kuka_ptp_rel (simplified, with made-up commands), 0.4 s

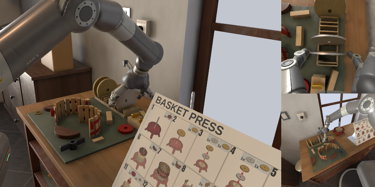R joints -21 50 20 74 1 63 -17, 564 493 871, -20 46 -86, 92 39 0, 126, tips 0 -75 176, 30 125 157, 0 74 178, -30 125 157. Torso joints 671. Base. Camera 345 -508 1316, 25 89 -38, 97 -26 3

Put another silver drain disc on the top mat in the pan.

PTP_REL {A1 -0.06, A2 0.18, A3 -0.02, A4 -0.19, A5 -0.03, A6 0.01, A7 0.01}
GRIP(102.8)
SET_thumb({thumb_x 0.0, thumb_y 10.0, thumb_z 0.0})
SET_index({index_x 0.0, index_y 0.6, index_z -1.6})
SET_middle({middle_x 0.0, middle_y -17.1, middle_z 2.1})
SET_ring({ring_x 0.0, ring_y 0.6, ring_z -1.6})
